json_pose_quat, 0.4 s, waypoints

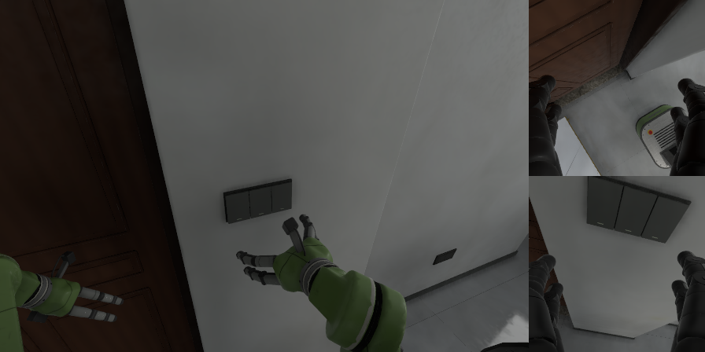R 469 -195 1317, 91 2 -42, 13 -96 23, 126, tips 18 -74 146, 18 74 147, -18 74 147, -18 -74 147. L 639 231 1104, 34 -26 -91, -52 -85 5, 126, tips 18 74 147, 18 -74 147, -18 -74 147, -18 74 147. Camera 117 -32 1712, 80 -30 -52, -36 -93 0
{"right": {"position": [0.469, -0.195, 1.317], "rotation": [0.065, 0.835, 0.117, 0.533], "gripper": 0.126, "thumb": [0.018, -0.074, 0.146], "index": [0.018, 0.074, 0.147], "middle": [-0.018, 0.074, 0.147], "ring": [-0.018, -0.074, 0.147]}, "left": {"position": [0.639, 0.231, 1.104], "rotation": [0.082, 0.941, -0.261, 0.202], "gripper": 0.126, "thumb": [0.018, 0.074, 0.147], "index": [0.018, -0.074, 0.147], "middle": [-0.018, -0.074, 0.147], "ring": [-0.018, 0.074, 0.147]}}

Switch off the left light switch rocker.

{"done": true}
